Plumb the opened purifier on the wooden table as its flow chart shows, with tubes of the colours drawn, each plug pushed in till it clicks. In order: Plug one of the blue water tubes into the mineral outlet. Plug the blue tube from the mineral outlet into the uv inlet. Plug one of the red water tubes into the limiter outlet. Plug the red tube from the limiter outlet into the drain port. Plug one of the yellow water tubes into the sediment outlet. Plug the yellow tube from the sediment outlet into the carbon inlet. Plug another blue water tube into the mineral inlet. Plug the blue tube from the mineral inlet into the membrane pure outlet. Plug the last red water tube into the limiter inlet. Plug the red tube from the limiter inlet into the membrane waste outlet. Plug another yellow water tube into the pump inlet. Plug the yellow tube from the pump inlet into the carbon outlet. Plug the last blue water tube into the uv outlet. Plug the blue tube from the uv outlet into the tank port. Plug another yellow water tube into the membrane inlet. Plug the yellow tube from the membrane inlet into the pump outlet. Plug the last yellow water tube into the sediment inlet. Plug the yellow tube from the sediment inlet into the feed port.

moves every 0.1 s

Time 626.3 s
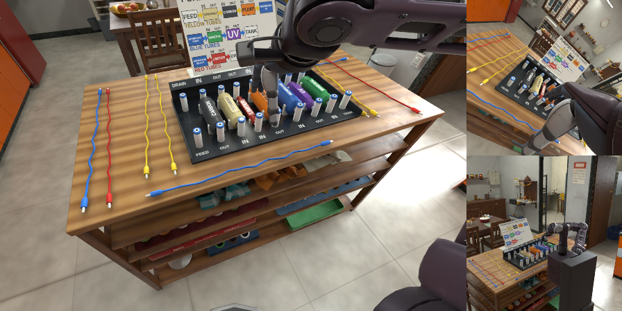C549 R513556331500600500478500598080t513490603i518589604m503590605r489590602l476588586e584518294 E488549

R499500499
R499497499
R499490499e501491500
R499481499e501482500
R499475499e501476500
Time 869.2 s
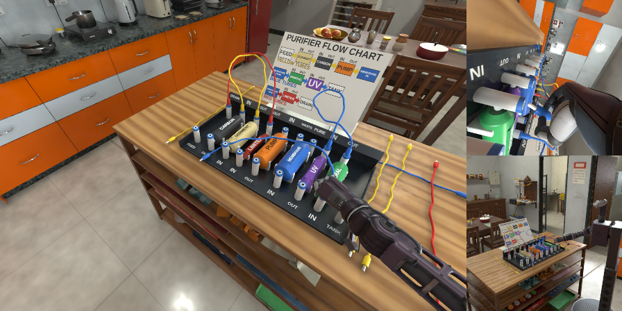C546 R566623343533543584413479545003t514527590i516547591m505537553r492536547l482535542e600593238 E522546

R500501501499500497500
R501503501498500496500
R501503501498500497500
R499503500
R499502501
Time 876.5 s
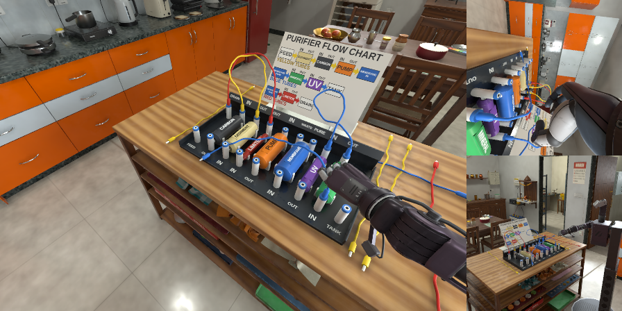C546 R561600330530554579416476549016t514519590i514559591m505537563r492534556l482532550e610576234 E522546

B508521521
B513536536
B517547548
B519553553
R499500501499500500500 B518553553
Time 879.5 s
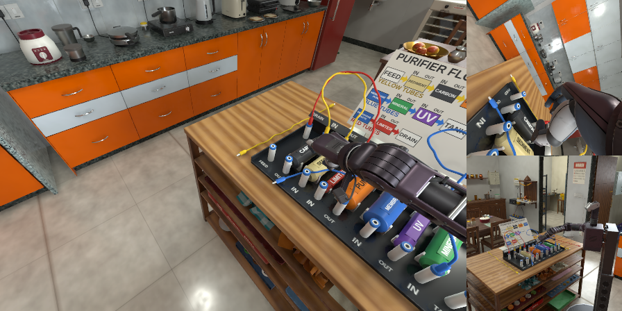C546 R554600347517588545443471577015t514520590i514559591m505537563r492534556l482532550e602571257 E522546

R486499517489510511500
R485499517489510510500
R484501517489511510500
R483504517490512510500
R483511516490512510500
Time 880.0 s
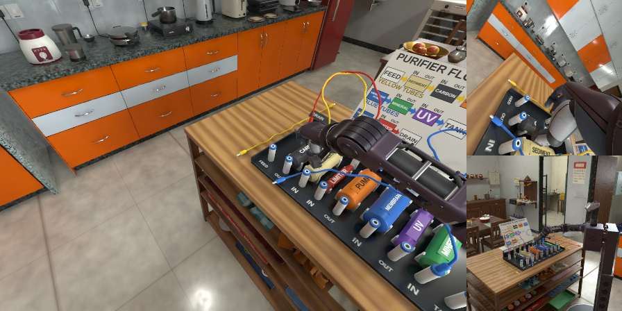C546 R546601355505597524464479591015t514520590i514559591m505537563r492534556l482532550e592571270 E522546

R483519515490511510500e478506519
R484530513491510508500e478510516
R485538511493509506500e478516512
R488542507495507505500e481520507
R492541505497505503500
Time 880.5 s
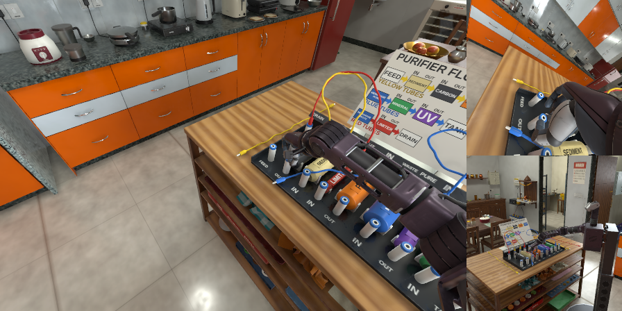C546 R538617361494599508483491598015t514520590i514559591m505537563r492534556l482532550e581577277 E522546

R496534502
R498527500
R499518499
R499510499
R499504499
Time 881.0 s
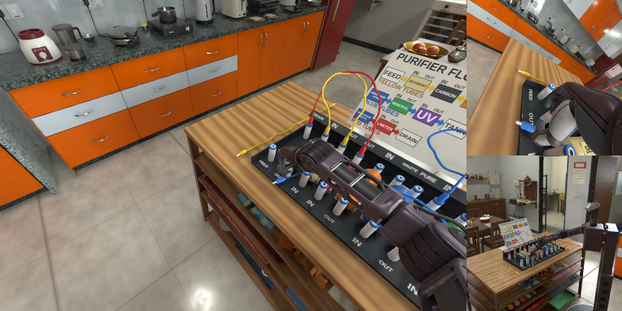C546 R538630362493599508485491598015t514520590i514559591m505537563r492534556l482532550e577583277 E522546

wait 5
R499499499
hold
hold
hold
R500506500500500501500
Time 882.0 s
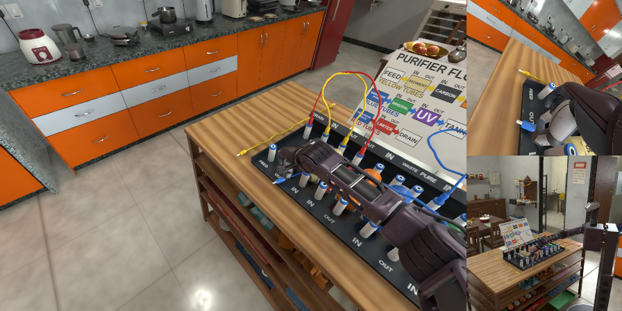C546 R538631362493599508485491598015t514520590i514559591m505537563r492534556l482532550e577583277 E522546

R501513501
R501520501499499502500
R502524501
R502524502500499501500
R502522501500499501500
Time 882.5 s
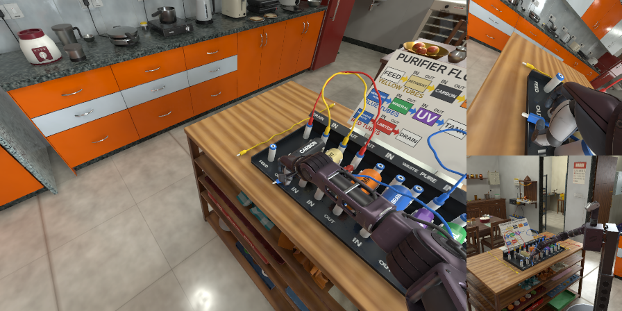C546 R539642363490599507483492598015t514520590i514559591m505537563r492534556l482532550e574587277 E522546

R500519500
R500515500
R499510499
R498506499
R499503500
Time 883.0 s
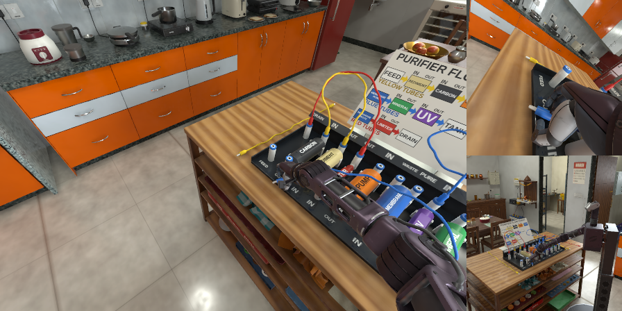C546 R539648363489599507483492598015t514520590i514559591m505537562r492534556l482532550e571590277 E522546

hold
hold
Rt500504500i500495500
hold
Ri501495500
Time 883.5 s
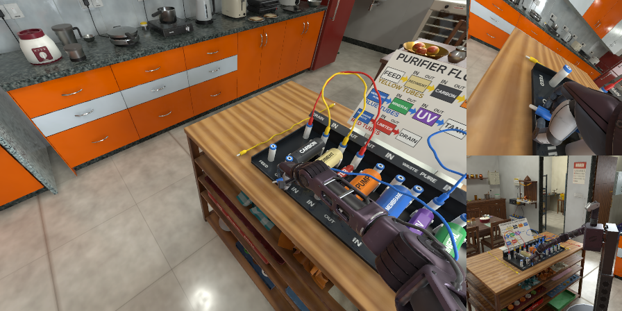C546 R540648363489599507483492598010t514523590i514555591m505537562r492534556l482532550e571590277 E522546

Rt501502500i501495500
Rt500502500i500495500
Ri500495500
Rt500502500i500501500
Rt500503500
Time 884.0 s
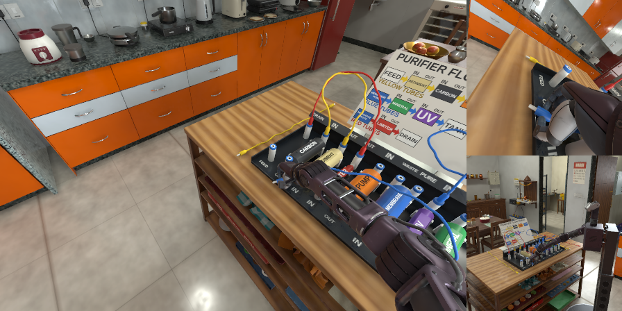C546 R540648363489599506483492598006t514526591i515552592m505537562r492534556l482532550e571590277 E522546

Rt500501500
R498497499t501506497i502491497m500500499r500500499
R498493499t502513493i503484492m500500497r500500497l501500498
R499486500t503518489i504480487
R499481500t502515491i503485490m500500497e509490501
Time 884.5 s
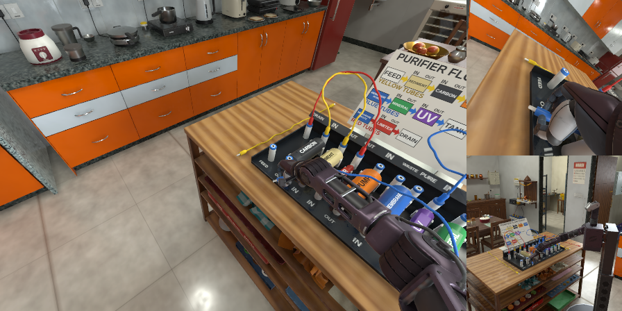C546 R539644363489599507483492598003t515528590i515550591m505537560r492534553l483532548e572590276 E522546

R499480499t502517491i504483490m500500497r500500498l501500498
R499483499t502517490r500500498
R499489499i504482489m500500497r500500498l500500498
hold
Rt502518489i504482487m500500497r499500498l500500498
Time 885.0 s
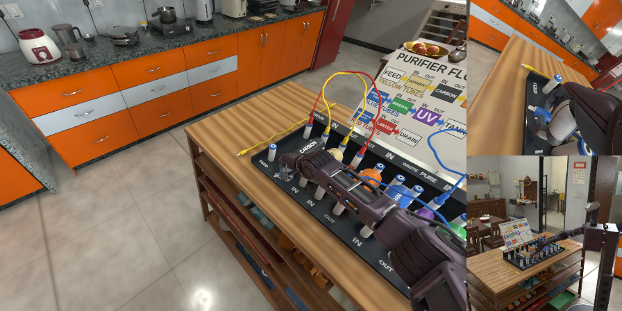C546 R540639363489599506483492598003t515528591i515549592m505537556r492534551l483532546e575586277 E522546

Rt502519488r499500498
R499498499i504481486m500500498r500500498l500501498
R500494498501500499500m500501498r500501498
R502489496502500497500
R507480493504499494500
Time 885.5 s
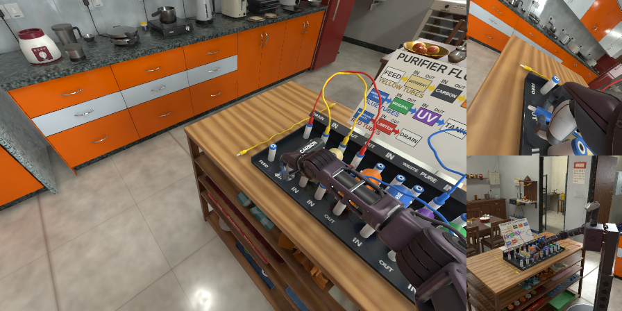C546 R541636362492599508483490598003t515528591i516550592m505538553r492535548l482533544e577586276 E522546

R510472490506498491500
R516467487507498487500
R521466486507498485500r500501499l500501499
R526469487507498483500
R530473488506498482500
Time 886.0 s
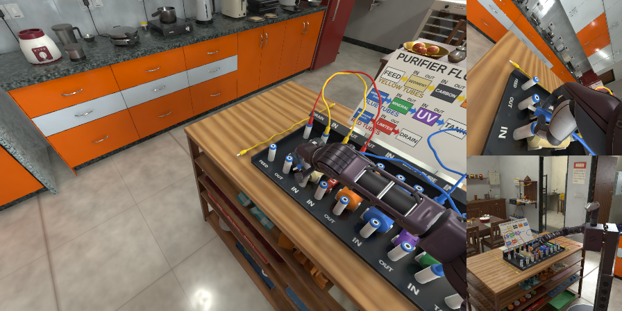C546 R552619356516596521476483595003t515528591i516550592m505538553r492535547l482534543e588580270 E522546

R533477490505498481500e520483487
R535482491504499481500e518484487
R536485491504499481500e516486487
R537488491503500481500
R537491492501500481500
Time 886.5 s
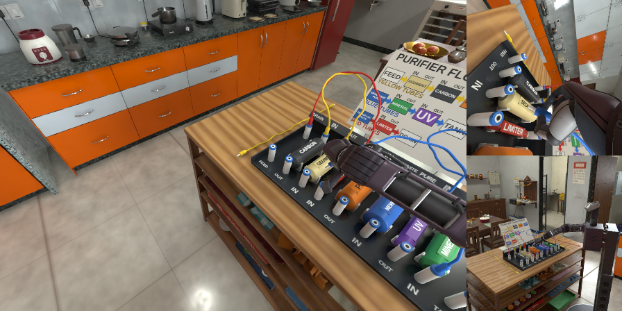C546 R573611352547584528469486594003t515528591i516550592m505538553r492536547l482534543e597573263 E522546

R537493492500501481500
R537495492499501481500
R537497492499501481500
R538498492498502482500
R538500491498502485500
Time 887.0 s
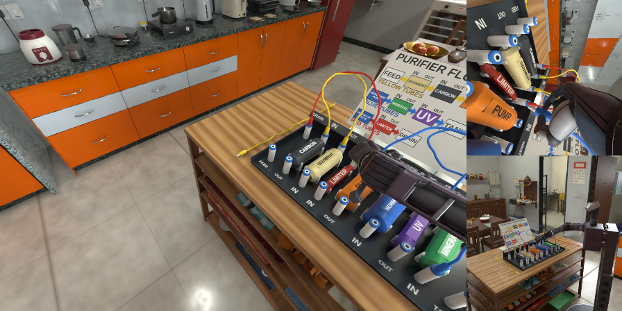C546 R594609348572565526468498595003t515528591i516550592m505538553r492536547l482534543e602570258 E522546

R542501491498501489500e511493484
R545503491499501493500e511493483
R546504491
R547506491500500499500
R548509493
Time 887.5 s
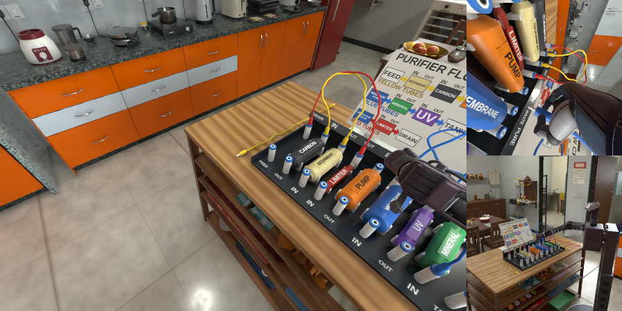C546 R619611344577559524469503595003t515528591i516550592m505538553r492536547l482534543e607567249 E522546

R546512496
R542515499
R537517502
R528517504
R519514505
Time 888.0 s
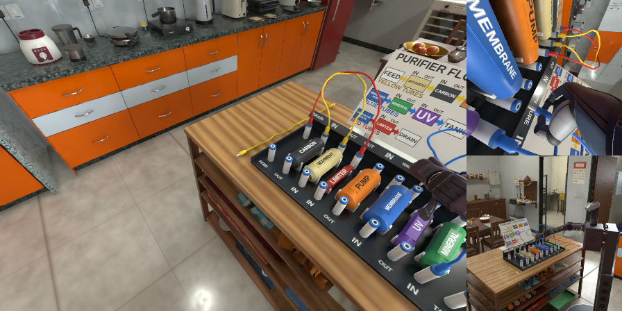C546 R638620345577559524469502595003t515528591i516550592m505538553r492536547l482534543e606570249 E522546

R510509504
R505505502
R501502500
hold
hold
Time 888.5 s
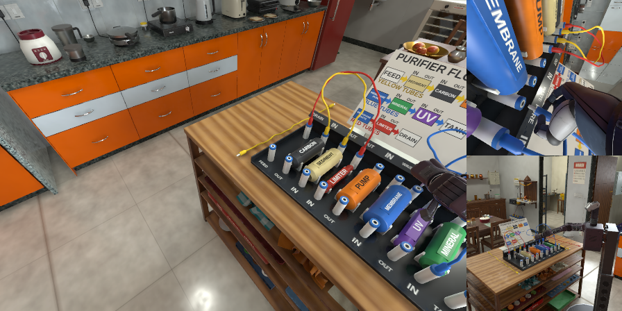C546 R641622346577559524468502595003t515528591i516550592m505538553r492536547l482534543e605571252 E522546

hold
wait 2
R498503499
R498506499
R499506500
R499504500
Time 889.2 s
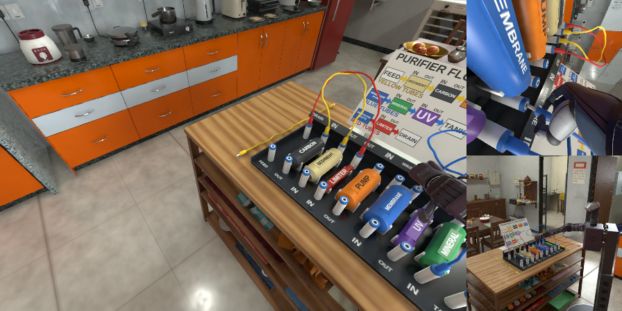C546 R641625346577559524469502595003t515528591i516550592m505538553r492536547l482534543e604573252 E522546

R499502500
R500501500
R501501500
R501501500
R500501500
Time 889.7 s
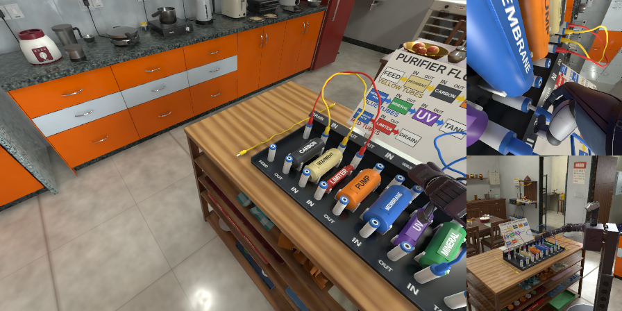C546 R641626346577559524469502595003t515528590i516550592m505538553r492536547l482534543e603574253 E522546

R499501500500500499500
R497502499502500497500
R495501498503500495500i504481485l500501500
R494501497504500494500
R494501497504500494500
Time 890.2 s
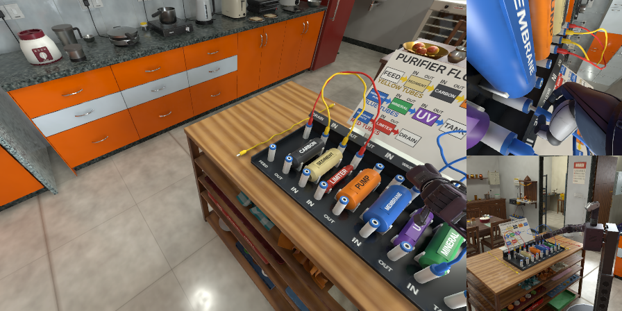C546 R640626346581553526469501595003t515528590i515550592m505538553r492536547l482535543e603577251 E522546

R494501497504500495500
R494501498503500496500
R495501498502500497500
R496500499
hold
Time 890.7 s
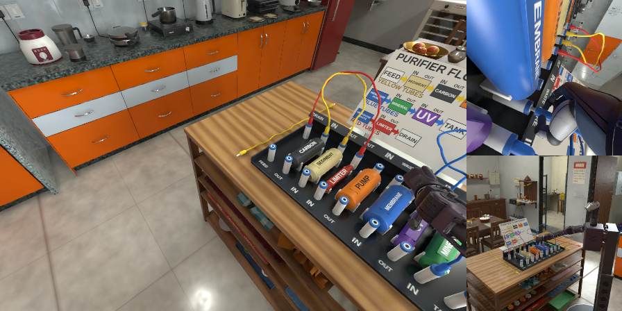C546 R639626345584547528469498595003t515528591i515550592m505538553r492536547l482535543e603581248 E522546

hold
hold
hold
hold
hold
